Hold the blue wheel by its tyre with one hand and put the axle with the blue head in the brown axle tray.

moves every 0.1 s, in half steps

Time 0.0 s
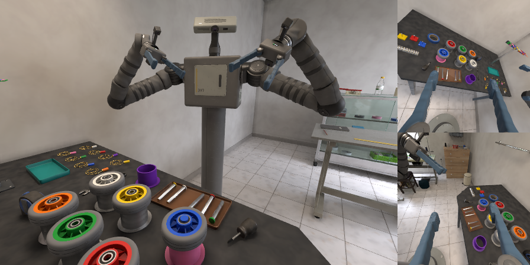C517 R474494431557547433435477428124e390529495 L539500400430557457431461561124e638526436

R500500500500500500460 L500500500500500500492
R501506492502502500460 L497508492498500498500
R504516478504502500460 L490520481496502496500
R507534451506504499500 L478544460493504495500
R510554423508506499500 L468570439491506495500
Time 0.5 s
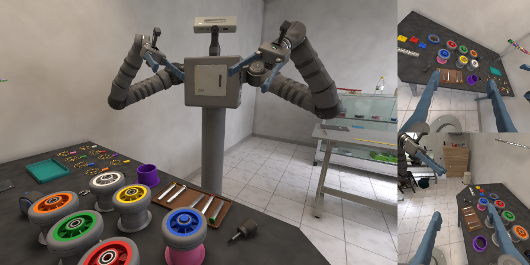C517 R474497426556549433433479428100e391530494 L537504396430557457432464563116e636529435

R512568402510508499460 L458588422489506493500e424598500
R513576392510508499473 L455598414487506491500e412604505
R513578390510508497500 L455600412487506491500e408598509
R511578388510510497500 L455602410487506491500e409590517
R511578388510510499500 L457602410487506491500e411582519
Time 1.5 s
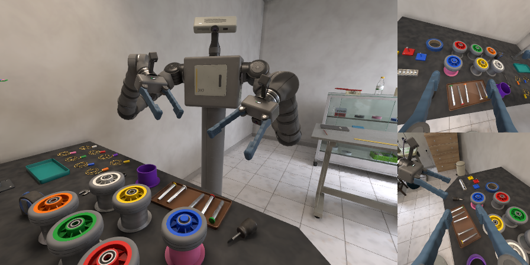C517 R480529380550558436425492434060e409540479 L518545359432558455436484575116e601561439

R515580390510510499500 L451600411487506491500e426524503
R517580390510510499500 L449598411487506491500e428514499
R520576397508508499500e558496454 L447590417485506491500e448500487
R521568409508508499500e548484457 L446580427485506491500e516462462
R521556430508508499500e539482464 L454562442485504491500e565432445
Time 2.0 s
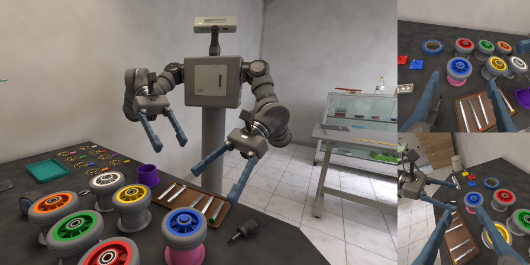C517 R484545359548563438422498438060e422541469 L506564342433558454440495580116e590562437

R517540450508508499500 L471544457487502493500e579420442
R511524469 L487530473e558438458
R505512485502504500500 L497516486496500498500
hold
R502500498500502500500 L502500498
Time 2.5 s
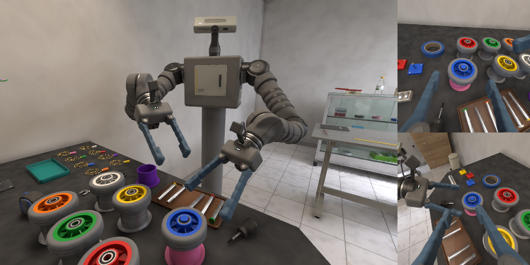C517 R486550354546564439420500440060e426539465 L503570337435558451440500580116e601551429

hold
hold
L493504493e503488490
L485512487e504474479
L472524477e501456466
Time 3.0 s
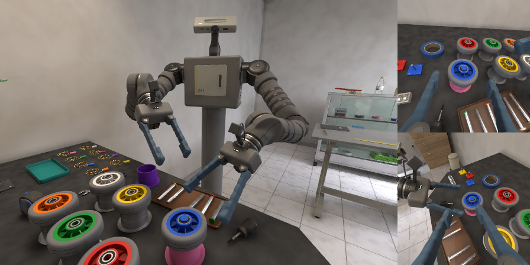C517 R486550354546564439420500440060e426539465 L502571336434558451440500580116e601549428

L463534472e496440456
L458540466e489426449
L458542466e480416444
L461538468e474412446
L469532471e471412451
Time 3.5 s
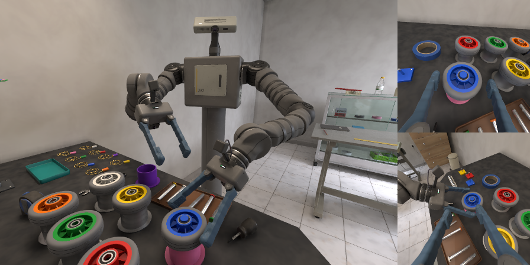C517 R486550354545564439420500441060e426539465 L493579329434557451440500580116e598534418

L478522478e472424461
L488514483e477440472
Le486462483
hold
hold
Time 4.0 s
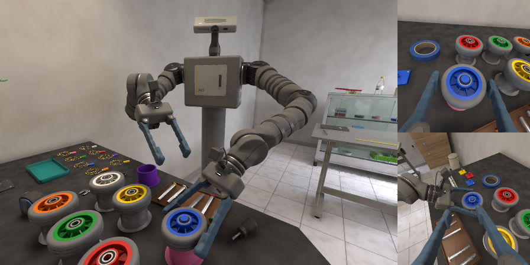C517 R486549354546564439420500440060e426539465 L490581327434557451440500580116e594523412

L500500500500500500460
L500500500500500500460
L500500500500500500460
L500500500500500500460
L498502500500502500490
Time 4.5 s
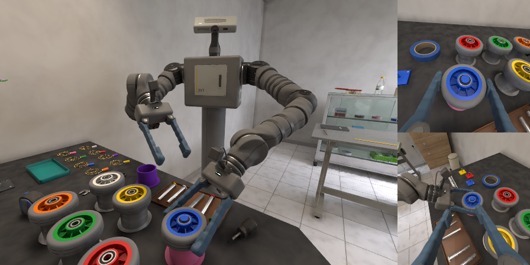C517 R486549354546564439420500440060e426539465 L490581327434557451440500580101e594523412

L498500500500502500490
L500500500500500500490
L500492500
L500482500
L500464500
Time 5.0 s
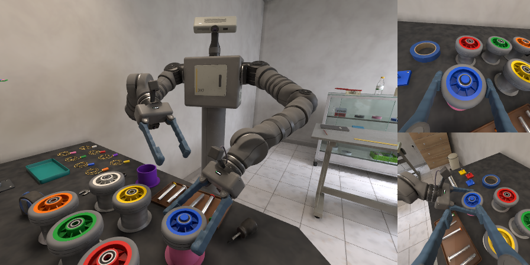C517 R486550354546564439420500440060e426539465 L490581327434558451440500580101e594522412

L500448502
L507438505
L513436509
L522444514
L524454520
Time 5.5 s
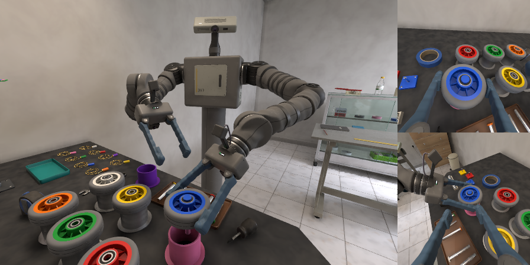C517 R486550354546564439420500440060e426539465 L493568328434557451440500580101e599517411

L526472521
L526486521500502500500
L520498516
L513508511
L507516505
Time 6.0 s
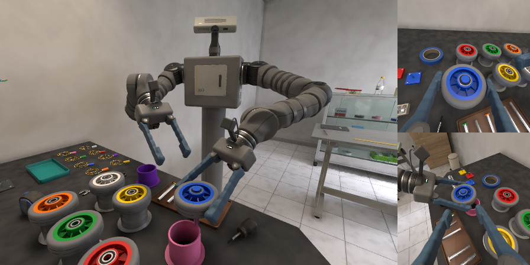C517 R486550354546564439420500440060e426539465 L497566332434557451441500580101e606515413

L502522504
L502530502
L500536500
L500542500
L500542500
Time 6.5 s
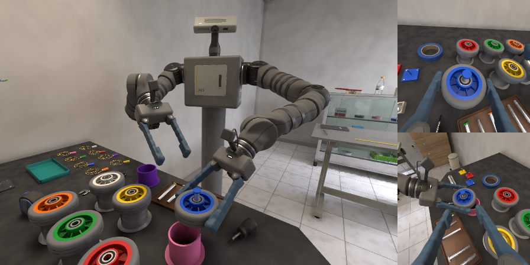C517 R486550354546564439420500440060e426539465 L497573332434557452441500581101e605518413

L502540502
L500532500
L500520500
L500512500
hold
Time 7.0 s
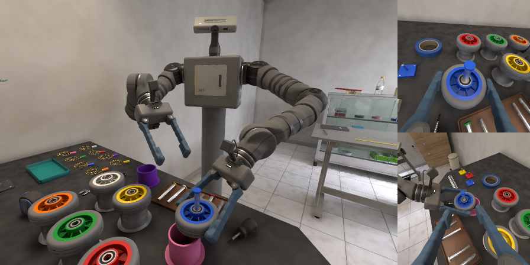C517 R486550354546564439420500440060e426539465 L497579332434557451441500580101e604521414

hold
hold
hold
R505504491500500500474
R512510483
R525520465
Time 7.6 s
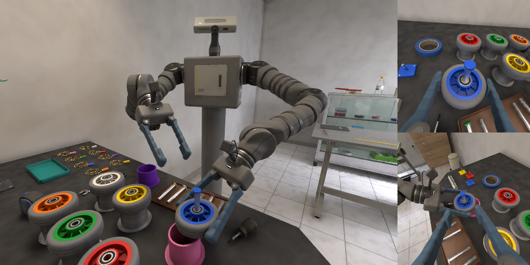C517 R487551352546565439420500440044e427538465 L497579332434558451441500580101e604521414

R535526452
R543532445
R544532441e553476465
R544532441e555472466
R543530443
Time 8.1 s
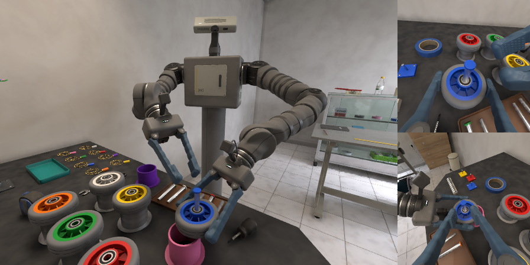C517 R495557340546565439420501440034e438534458 L497579332434558451441500580101e604521414

R537528450
R530522459
R521516470
R514510480
hold
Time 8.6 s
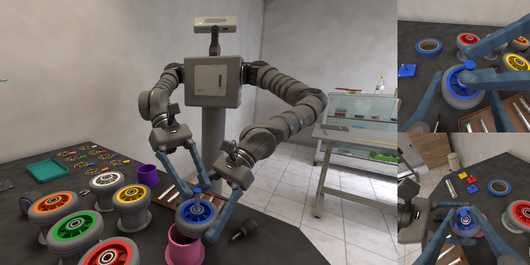C517 R501561333546565439420500440034e448530453 L497579332434557451441500580101e604521414

R504502496
hold
R500500498500500500466
R500500500
hold
hold
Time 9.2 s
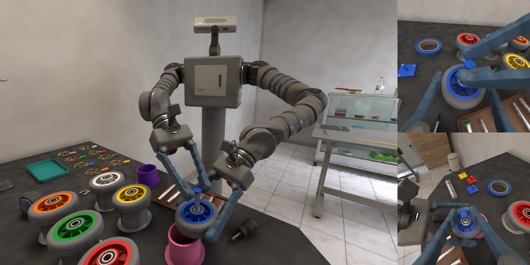C517 R501561333546564439420500440018e449529453 L497579332434557451441500580101e604521414

hold
hold
R500500500
R500498500
R500494500
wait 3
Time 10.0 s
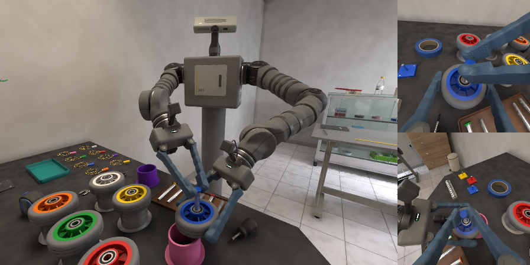C517 R501560333546565439420500440016e449529452 L497579332434557451441500580101e604521414

hold
R500490500 L500500500
R500482500
R500468500
R500458500
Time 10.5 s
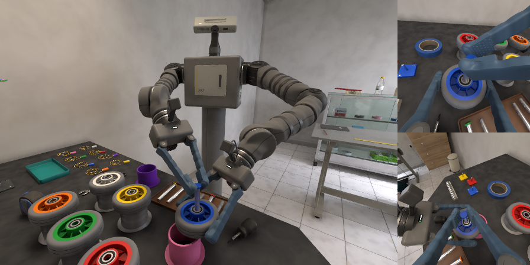C517 R501557333546564439420500440016e449528452 L497579332434557451441500580101e604521414

R500448500
R500448500
R500452500
R500462500
R500478500
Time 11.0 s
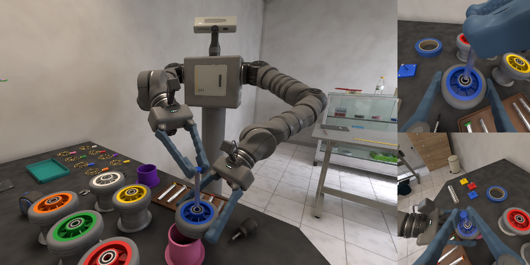C517 R501548332546565439420500440016e447523451 L497579332434557451441500580101e604521414

hold
hold
hold
R495490507504510500500
R489478513508518501500
R481462528512528501500e460474502 L496498496
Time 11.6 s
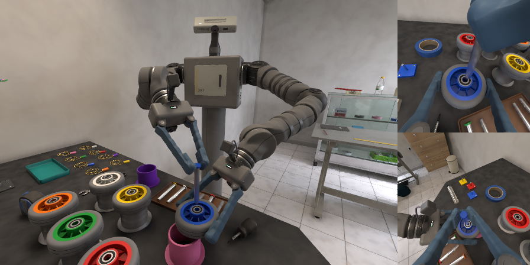C517 R500546333543566438417501444016e446522451 L497579332434557451441500581101e604521414

R474452541516534502500e442454500 L491498493
R469452555520540502500e430440503 L485498489
R469462568522540500500e430432505 L480500486
R472480577522540500500e435430509 L476500482
R472500581522540502500e441432510 L474500481
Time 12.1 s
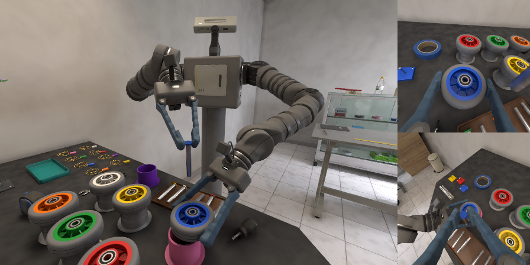C517 R495537345525574437405506469016e432511452 L494579329434558452441500581101e600521413

R476520581522540502500e455434509 L476500482
R480536578522542502500e468446505 L482502486
R483550572524542502500e484454502 L489504491
R487560566524542502500e498464498 L493506495
R490568557522542502500e509468493 L496508496
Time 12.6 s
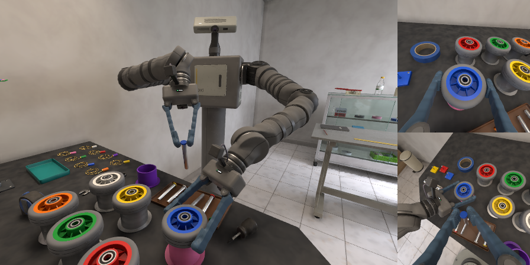C517 R491544360507583445400508500016e426501453 L491580327434558452441500581101e595522412

R491574551522542502500e519478490 L498508498
R492578543522542502500 L500506500
R495580535522540502500e537500484 L502504500
R497578528520540502500e545500483
R498574522520540502500e549504483
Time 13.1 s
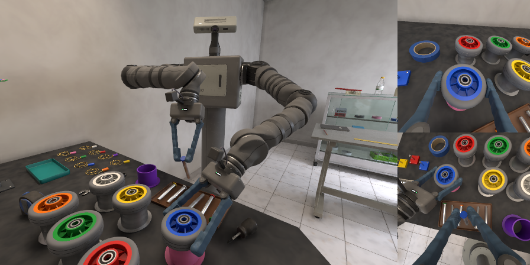C517 R489561369491591459405505530016e431499450 L490581327434557451441500580101e594523412

R497562514518536502500
R497552510516530500500
R498536504510520501500
R498524502
R500512500
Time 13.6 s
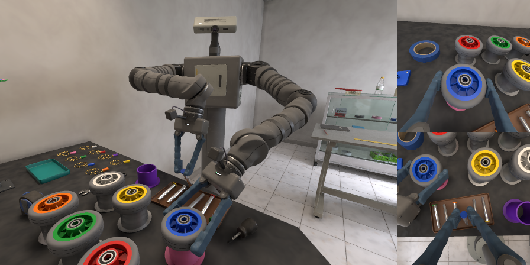C517 R489571371483594471413500549016e440501448 L490581327434558451441500580101e594523412

hold
hold
R500500500
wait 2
R500510500
R500520500
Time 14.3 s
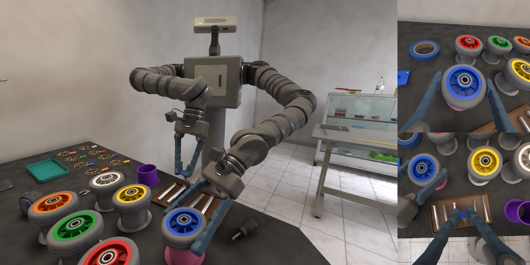C517 R489573371483594471413500549016e440502448 L490581327434558451441500580101e594523412

R500530496
R495534490
R488538477
R481544468
R480550464
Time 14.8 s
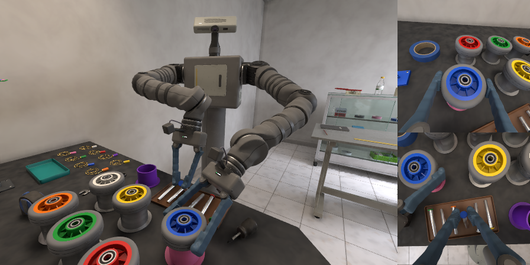C517 R487581367483594471413499549016e442507448 L490581327434558451441500580101e594523412

R483556470
R490556479
R493554489
R497546494
R500538500
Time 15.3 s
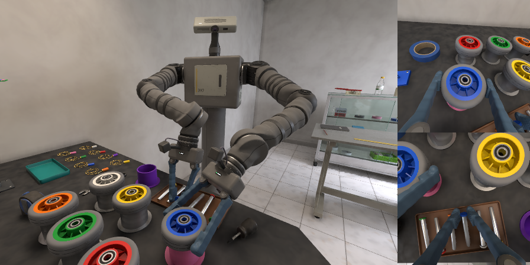C517 R485592364483594471413499549010e446514448 L490581327434558452441500580101e594523412

R502526500e502506502
R500518502e500498500
Re500494498
R500504500
hold
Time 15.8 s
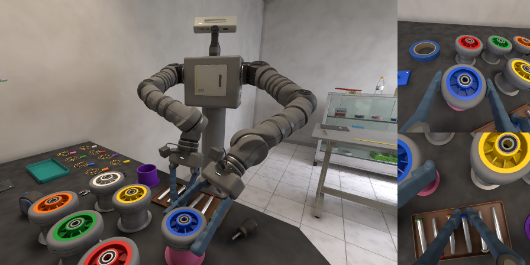C517 R485595364483594471413500549009e447514448 L490581327434558452441500581101e594523412

L500500500
hold
hold
R500500500500500500517
hold
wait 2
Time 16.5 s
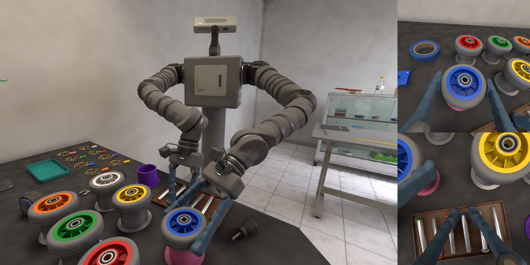C517 R485595364483594471413500549026e447514448 L490581327434558452441500581101e594523412

hold
hold
R500496500 L500500500500500500514
R500488500
R500470502
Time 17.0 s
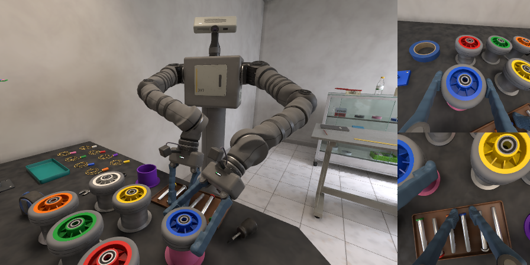C517 R485594364483594471413500549026e447514448 L490581327434558452441500581101e594522412

R500448504
R505428508500500500534
R507416511
R510410517500500500500 L502498502
R510408519 L509494505
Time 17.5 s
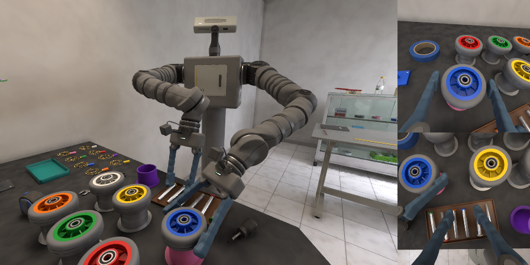C517 R486580366483594470413500549050e443505447 L490581327434558452441500581115e594522412

R510418517 L518484514
R507434513 L530474523
R505458510 L541462532
R503478506 L552456537
L557450543
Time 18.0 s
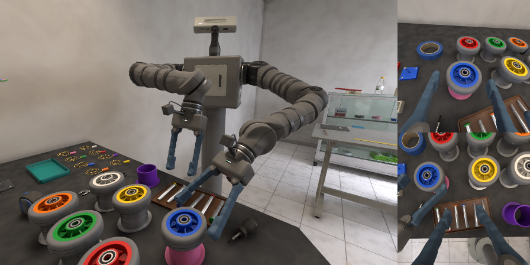C517 R487567369483594470413500549060e440497447 L498574332434557451440500580115e604520413

L557450544
L550454539
L541464532
L526476521
hold
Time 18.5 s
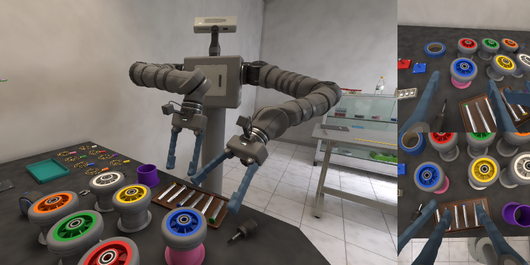C517 R487567369483594470413500549060e440496447 L507566339434557451440500580115e618515417

hold
hold
hold
hold
hold
